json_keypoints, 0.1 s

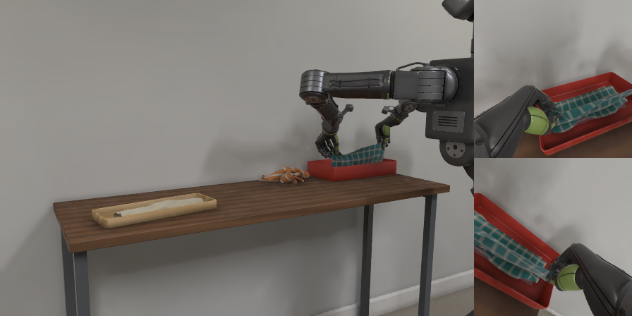R 567 -162 127, 7 -3 -100, 100 0 7, 0, tips 15 41 125, 22 52 126, 4 49 126, -13 47 122, -27 49 109. L 567 96 112, 2 -51 -86, -100 -2 -1, 0, tips 15 -45 122, 21 -57 125, 4 -56 125, -12 -51 121, -28 -53 110. Base. Camera -851 1285 376, 88 -45 -16, -46 -89 0
{"right": {"points": [558.0, -158.3, 246.6, 557.0, -161.9, 126.2, 576.9, -161.8, 127.7], "thumb": [14.7, 41.1, 124.9], "index": [21.6, 51.5, 126.0], "middle": [3.8, 48.6, 125.9], "ring": [-12.6, 46.9, 121.8], "little": [-27.3, 48.8, 109.0]}, "left": {"points": [565.0, 158.1, 214.8, 557.5, 96.3, 111.7, 577.5, 96.7, 112.0], "thumb": [14.9, -44.8, 122.1], "index": [20.8, -56.9, 125.1], "middle": [4.1, -55.7, 124.7], "ring": [-12.2, -51.2, 121.1], "little": [-27.5, -53.3, 109.6]}, "base": [0.0, 0.0, 0.000]}

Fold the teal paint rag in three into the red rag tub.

{"right": {"points": [555.4, -157.7, 243.9, 554.0, -162.2, 123.6, 574.0, -162.2, 125.0], "thumb": [18.0, 66.3, 113.8], "index": [19.3, 34.7, 118.8], "middle": [4.8, 41.4, 122.7], "ring": [-12.6, 46.8, 121.8], "little": [-27.3, 49.0, 108.7]}, "left": {"points": [562.4, 159.8, 211.0, 554.2, 96.7, 108.7, 574.2, 97.0, 108.8], "thumb": [17.2, -60.4, 115.2], "index": [20.0, -45.1, 120.4], "middle": [4.6, -51.1, 122.4], "ring": [-12.2, -51.9, 121.1], "little": [-27.6, -53.2, 109.6]}, "base": [-0.1, 0.0, 0.000]}
